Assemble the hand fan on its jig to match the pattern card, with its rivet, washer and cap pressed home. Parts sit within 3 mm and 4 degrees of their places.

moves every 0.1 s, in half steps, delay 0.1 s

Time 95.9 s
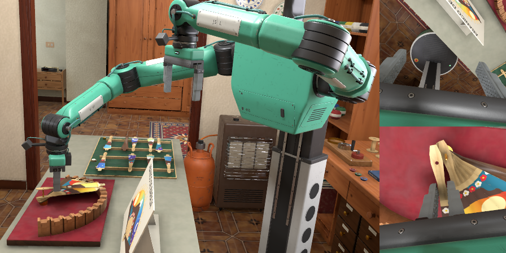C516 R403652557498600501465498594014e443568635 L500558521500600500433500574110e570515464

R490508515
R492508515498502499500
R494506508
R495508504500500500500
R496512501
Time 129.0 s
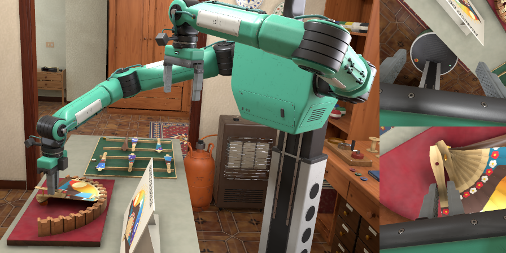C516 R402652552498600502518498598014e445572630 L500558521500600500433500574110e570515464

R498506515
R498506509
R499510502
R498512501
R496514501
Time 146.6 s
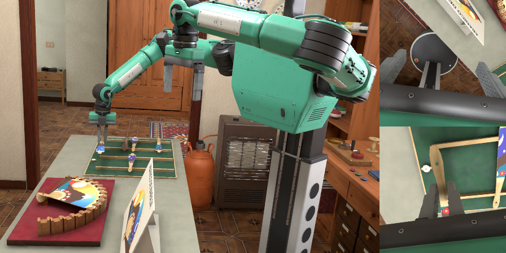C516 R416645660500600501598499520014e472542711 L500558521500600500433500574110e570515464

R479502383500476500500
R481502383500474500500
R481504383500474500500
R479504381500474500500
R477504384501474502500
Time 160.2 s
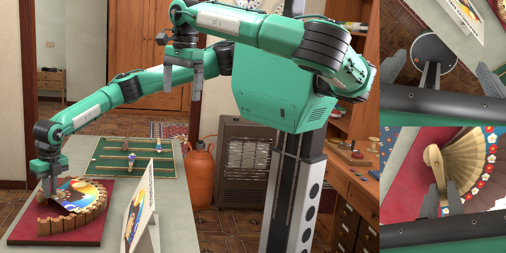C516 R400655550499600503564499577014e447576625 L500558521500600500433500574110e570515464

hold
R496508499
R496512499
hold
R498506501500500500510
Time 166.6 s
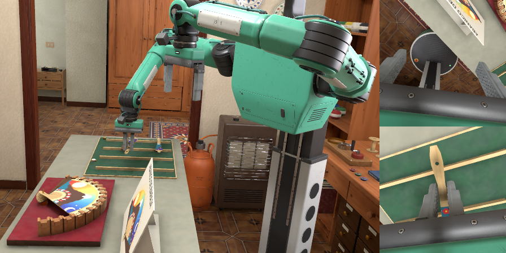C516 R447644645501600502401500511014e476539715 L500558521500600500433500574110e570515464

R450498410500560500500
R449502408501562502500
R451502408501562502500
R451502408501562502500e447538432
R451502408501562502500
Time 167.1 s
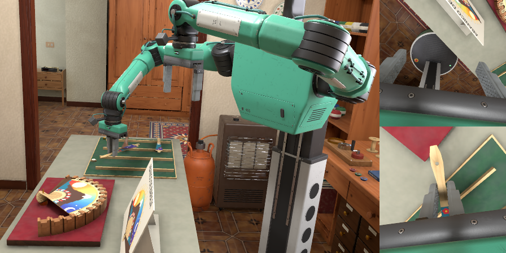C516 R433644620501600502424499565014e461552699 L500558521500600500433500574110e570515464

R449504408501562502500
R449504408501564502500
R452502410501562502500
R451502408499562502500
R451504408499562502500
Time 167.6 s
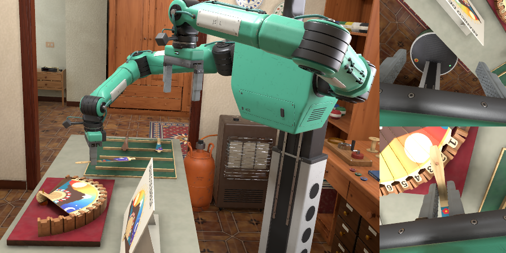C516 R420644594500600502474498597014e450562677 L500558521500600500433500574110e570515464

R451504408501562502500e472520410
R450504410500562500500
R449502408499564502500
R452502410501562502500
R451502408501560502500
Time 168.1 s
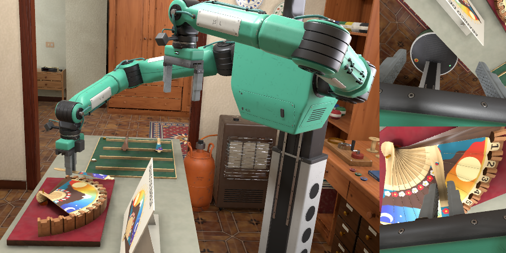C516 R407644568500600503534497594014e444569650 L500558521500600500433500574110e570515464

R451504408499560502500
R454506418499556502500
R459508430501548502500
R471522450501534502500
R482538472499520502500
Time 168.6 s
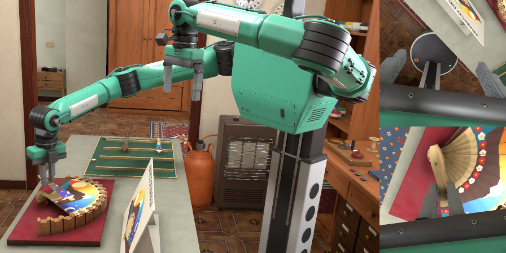C516 R397645547500600503574498567014e445572622 L500558520500600500433500574110e570515465

R488542489499508502500
R493536498
R496522501500500500500
R496508501
hold
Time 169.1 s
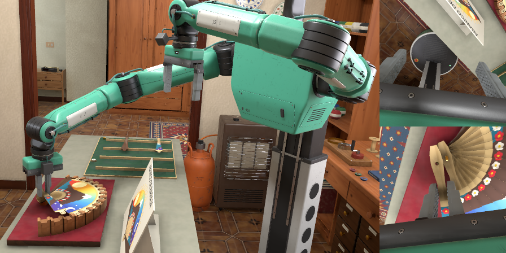C516 R396652546499600503576499564014e447575619 L500558521500600500433500574110e570515465

hold
R504506505
R510506512
R510506512
R506506507
R501510502
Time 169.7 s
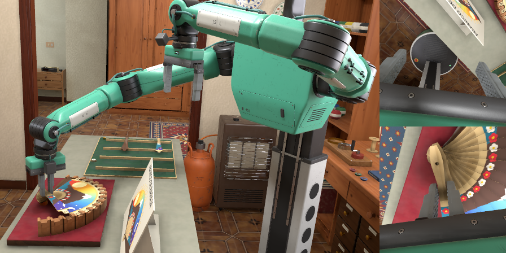C516 R398652548499600503576499565014e446575623 L500558521500600500433500574110e570515465

R496514501
R496514499
R498514499
hold
hold
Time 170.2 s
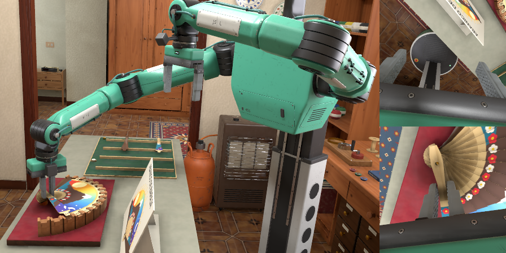C516 R398655548499600503576499565014e447576622 L500558521500600500433500574110e570515465

hold
R496506499
R496508501
hold
R496506499500500500510
R496504499500500500508
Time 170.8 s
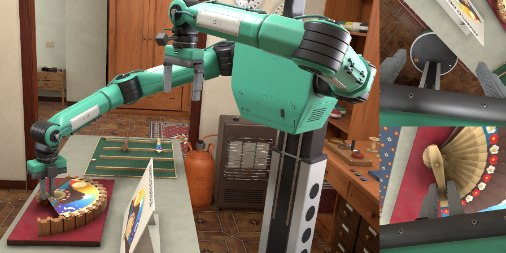C516 R398655548499600503576499565014e447576622 L500558521500600500433500574110e570515465

hold
hold
R498502501
R498490501
R499476502
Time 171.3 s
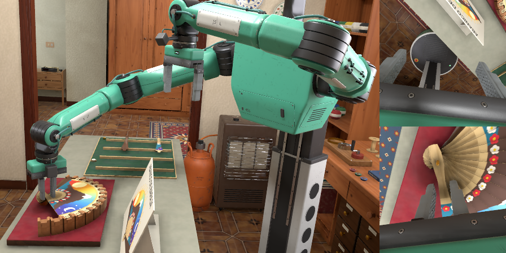C516 R398655548499600503576499565022e447576622 L500558521500600500433500574110e570515465

R502466514500502500500
R509464533
R520478563499506498500
R530496591499508498500
R537504608499510498500
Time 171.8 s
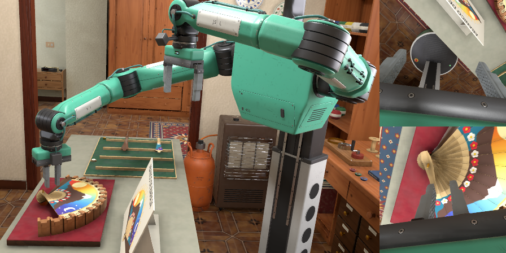C516 R402647558498600502579500562022e444572641 L500558521500600500433500574110e570515465

R540504613499510498500
R543506617499510498500e515474620
R543506615501510498500
R542506617501510498500
R541508615499510498500
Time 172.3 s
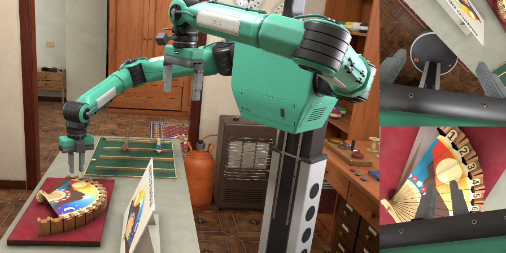C516 R414646590499600502584500554022e450566674 L500558521500600500433500574110e570515464

R542506617499510498500
R541504615499510498500
R542504617501510498500
R541504615501510498500
R539504614500510500500
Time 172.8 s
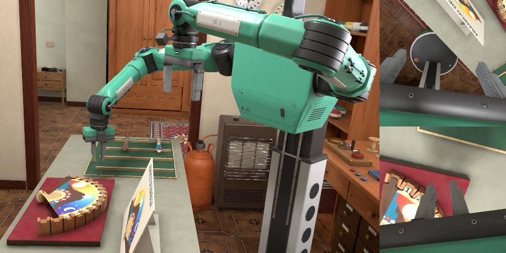C516 R426647622499600502589500546022e463553701 L500558521500600500433500574110e570515464

R539504614500510500500
R541506615499510498500
R541506615499512498500
R540504613500512500500e564434548
R540504613500510500500
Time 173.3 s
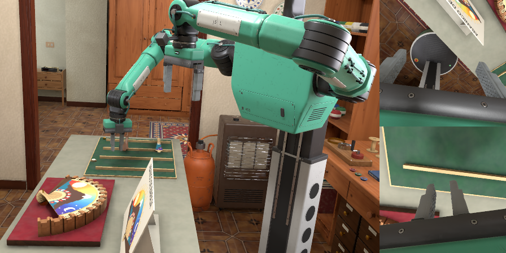C516 R439647654499600502593500536022e479534717 L500558521500600500433500574110e570515464

R539502616499510498500
R539502614499510498500
R539504616502510499500
R539504616502510499500e557446519
R539504616500510500500e557452517
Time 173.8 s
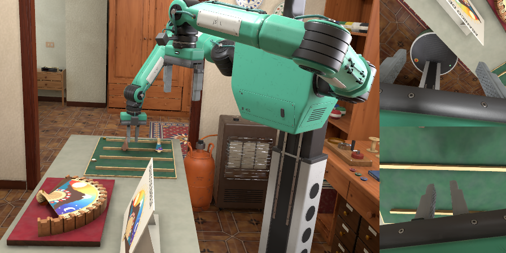C516 R451647686499600502596500527022e494518724 L500558521500600500433500574110e570515464

R539504614500510500500e551456512
R539504616500510500500e551464512
R539504614499510498500e552476514
R541502615499510498500e559480517
R541504615500510500500e564492519
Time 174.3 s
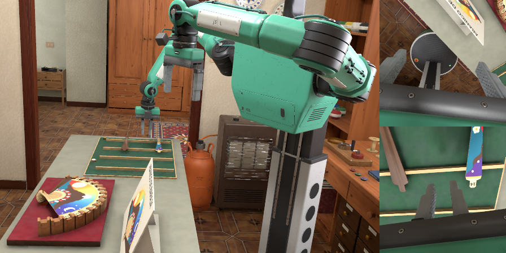C516 R463647718500600501598500517022e507512728 L500558521500600500433500574110e570515464

R538510612502510499500e562506522
R535520600502510499500e556520522
R525544574
R513564546500504500500
R504558520
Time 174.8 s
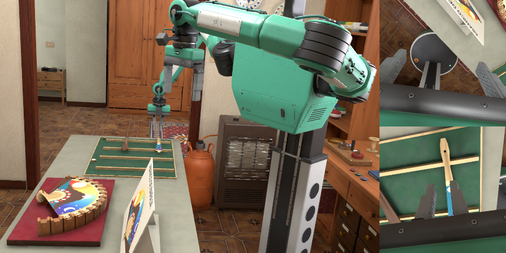C516 R473653744500600501600500510022e516521733 L501558521500600500433500574110e570515464

R499540504
R498520501
hold
hold
hold
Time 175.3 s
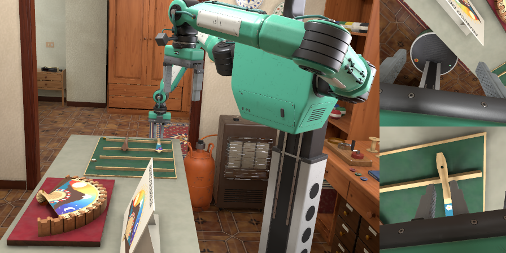C516 R473660745500600501600500509022e514524733 L500558521500600500433500574110e570515464

R498508494
R501514487
R503522480
R505528480
R502528487
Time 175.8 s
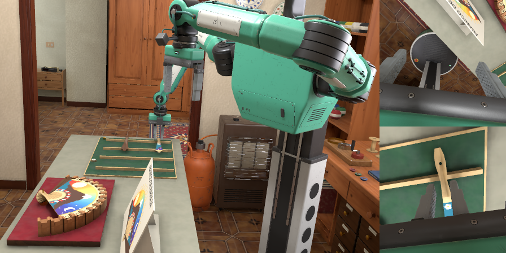C516 R474663742500600501600500509022e510525732 L500558521500600500433500574110e570515464

R499524498
R498514501
R498506501500500500477
hold
hold
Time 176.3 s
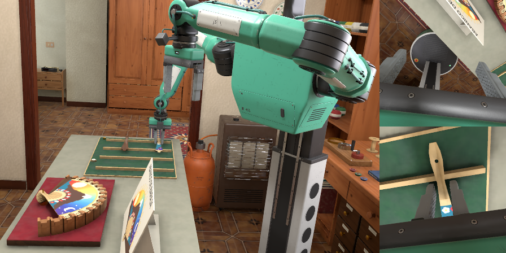C516 R475667741500600501600500509015e508527732 L500558521500600500433500574110e570515464

hold
R498500501
R498490501e518484503
R498472501e528472504
R498444499e538450502
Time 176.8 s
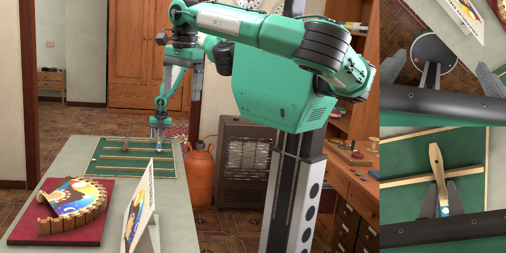C516 R475664741499600501600500509014e510525732 L500558521500600500433500574110e570515464

R495420497e549432498
R487416477e539428491
R478428452499496498500e518434484
R464456423499494498500e484450480
R453484399500494500500e458468477
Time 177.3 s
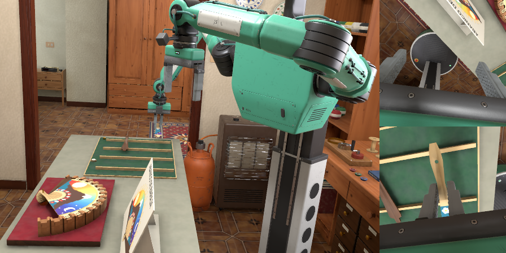C516 R470644731500600502599500511014e514509729 L500558521500600500433500574110e570515464

R451500387500492500500e445484476
R450502383498492499500e448492477
R453502385498492499500e456506483
R453502386500492500500e462518490
R451502387500494500500e462528492
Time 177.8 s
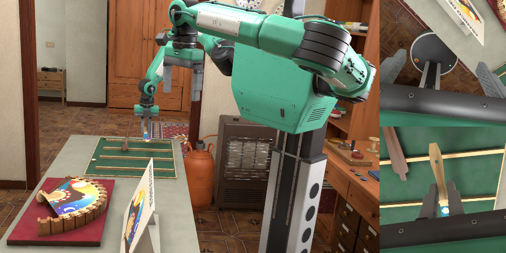C516 R458643699500600502598500519014e498510723 L500558521500600500433500574110e570515464

R451504387500494500500e460536493
R451504387500492500500e460544493
R451502387500492500500
R452502389500492500500
R451502387500492500500
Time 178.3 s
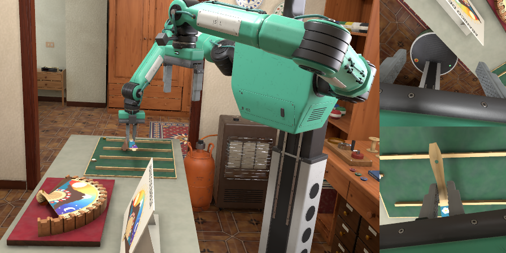C516 R444643668500600502597500525014e484525720 L500558521500600500433500574110e570515464

R451504387500494500500
R449504388498492501500
R452504389500492500500
R452502389500494500500
R451502387500492500500
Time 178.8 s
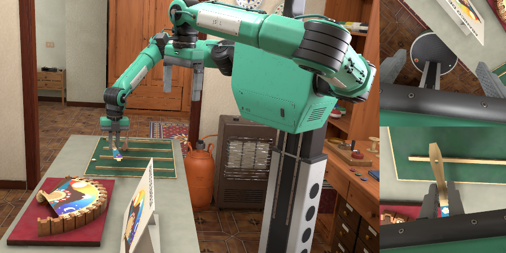C516 R432643636500600502595500532014e468546708 L500558521500600500433500574110e570515464

R451504387500492500500
R451504387500494500500e449562423
R449502388500492500500e451552416
R449502388500492500500
R451504387501494502500
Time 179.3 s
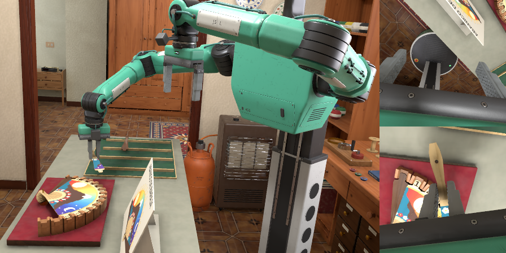C516 R418643604500600503592499538014e454564685 L500558521500600500433500574110e570515464

R451504387499492502500
R451504387498492501500
R451504385500494500500
R451504387501494502500
R451504385501492502500
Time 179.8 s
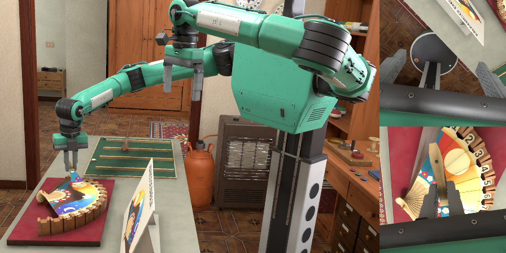C516 R406643572500600503590499544014e446574653 L500558521500600500433500574110e570515464

R450504389501492502500
R454506397498494501500
R460510411498494501500
R470524438
R480540466501498502500
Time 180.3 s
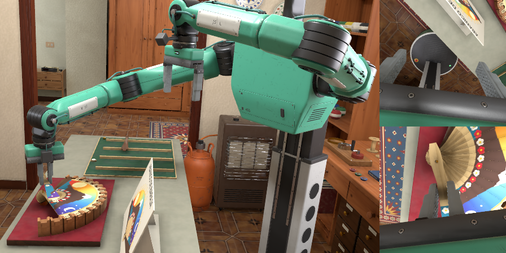C516 R395645547500600503587499550014e447575620 L500558520500600500433500574110e570515464

R488544489
R493538498
R494524502
hold
hold
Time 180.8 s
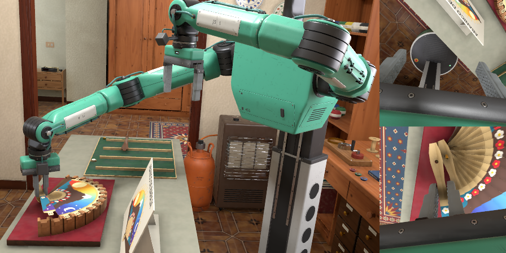C516 R394652545499600503587499550014e449577615 L500558521500600500433500574110e570515465

hold
hold
hold
R498504501
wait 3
R504506505
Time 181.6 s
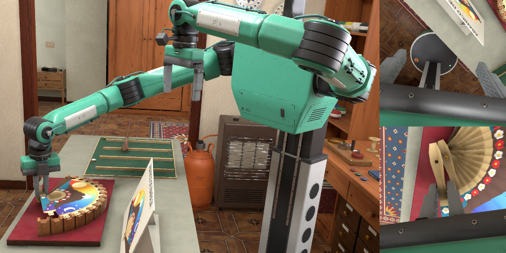C516 R394652545499600503587499550014e449577616 L500558521500600500433500574110e570515464

R512508511
R510508512
R506508507
R501510502
R498512499
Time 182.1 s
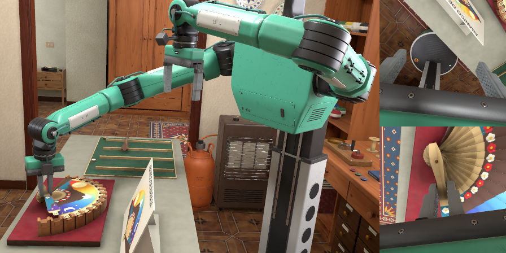C516 R397653547499600503587499550014e448578620 L500558521500600500433500574110e570515464

R498512499
R496512501
R496510501
hold
hold
